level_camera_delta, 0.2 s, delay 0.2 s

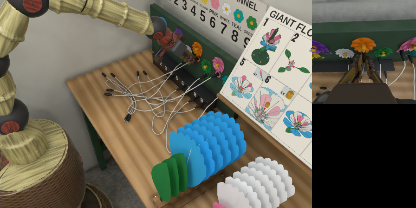R 125 739 1000, 53 77 35, 55 0 -83, 11. Camera 919, -3 71 71, 100 4 0

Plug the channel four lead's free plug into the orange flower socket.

R507501505500500500491
